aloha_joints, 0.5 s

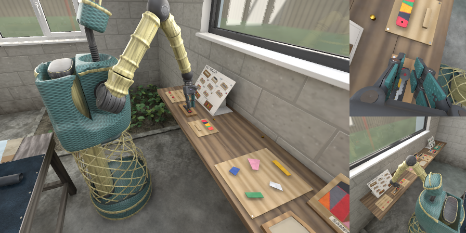R joints 146 -7 15 117 142 45 142, 623 -151 87, -4 -42 -91, -100 8 0, 23. Torso joints 598. Base. Camera 32 -1070 733, 36 74 -57, 90 -44 1
[2.547, -0.127, 0.264, 2.042, 2.483, 0.785, 2.487, 0.21, 0.598, 0.000, 0.000, 0.000]

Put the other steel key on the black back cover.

[2.539, -0.132, 0.262, 2.043, 2.477, 0.776, 2.494, 0.16, 0.598, 0.000, 0.000, 0.000]
